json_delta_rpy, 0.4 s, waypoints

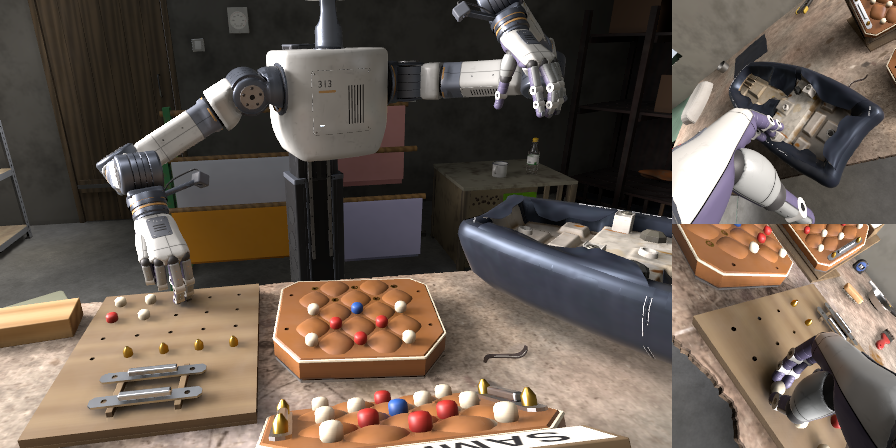R 473 -460 33, 0 0 -100, 99 17 0, 11, tips 15 32 125, 24 59 126, 6 59 126, -10 40 64, -21 39 57. L 541 188 311, 0 0 -100, -100 0 0, 96, tips 15 12 123, 21 -106 124, 4 -106 125, -13 -107 122, -28 -104 102. Base. Camera 1253 -477 436, -86 35 -36, 38 92 -2

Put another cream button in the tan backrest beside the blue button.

{"right": {"position": {"x": 2.9, "y": 6.1, "z": 36.6}, "grip": 0.00, "thumb": {"thumb_x": 0.2, "thumb_y": 6.2, "thumb_z": -1.1}, "index": {"index_x": -0.3, "index_y": -2.2, "index_z": -1.1}, "middle": {"middle_x": -0.2, "middle_y": -4.0, "middle_z": -1.8}, "ring": {"ring_x": 0.0, "ring_y": 0.0, "ring_z": -1.6}, "little": {"little_x": 0.0, "little_y": 1.0, "little_z": -2.5}}, "left": {"position": {"x": 0.2, "y": 0.2, "z": -0.2}}}
